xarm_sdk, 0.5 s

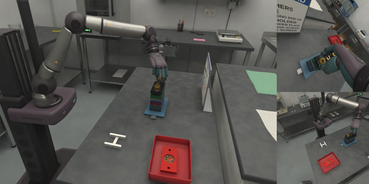R 641 96 144, 1 -1 -100, 52 -86 1, 19, tips 12 29 124, 25 62 125, 6 65 126, -10 43 56, -22 42 51. Base. Camera 647 -814 573, -11 87 -49, 99 13 1
arm.set_servo_cartesian([641.4, 95.8, 144.2, 179.5, -0.1, 31.2])
arm.set_gripper_position(171)
arm.move_thumb(11.8, 29.3, 123.8)
arm.move_index(24.6, 62.3, 125.2)
arm.move_middle(6.0, 64.9, 125.7)
arm.move_ring(-9.9, 42.9, 55.7)
arm.move_little(-21.7, 41.6, 51.1)
base.move(0.0, 0.0, 0.0)

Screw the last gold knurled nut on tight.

arm.set_servo_cartesian([641.8, 95.7, 144.4, 179.5, 0.0, 33.2])
arm.set_gripper_position(56)
arm.move_thumb(12.0, 28.9, 124.0)
arm.move_index(24.5, 63.2, 125.2)
arm.move_middle(5.9, 65.6, 125.6)
arm.move_ring(-10.0, 43.2, 55.5)
arm.move_little(-21.2, 41.1, 51.4)
